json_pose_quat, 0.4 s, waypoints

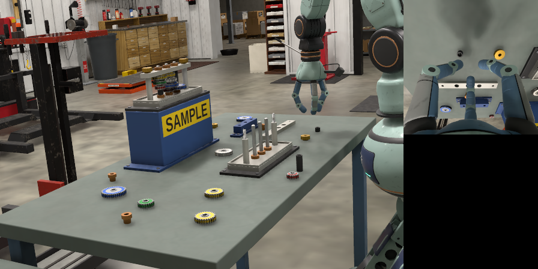R 186 -231 80, 1 1 -100, 81 59 2, 34, tips 0 -25 147, 22 12 146, -22 12 147. Base. Camera 314 1521 438, 12 -96 -23, -99 -11 -8
{"arm": {"position": [0.186, -0.231, 0.080], "rotation": [0.003, 0.454, 0.891, 0.008], "gripper": 0.034, "thumb": [0.000, -0.025, 0.147], "index": [0.022, 0.012, 0.146], "middle": [-0.022, 0.012, 0.147]}, "base": [0.000, 0.000, 0.000]}

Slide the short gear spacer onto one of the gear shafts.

{"arm": {"position": [0.170, -0.257, 0.055], "rotation": [0.000, 0.451, 0.893, 0.001], "thumb": [0.000, -0.026, 0.146], "index": [0.022, 0.013, 0.146], "middle": [-0.022, 0.013, 0.146]}}
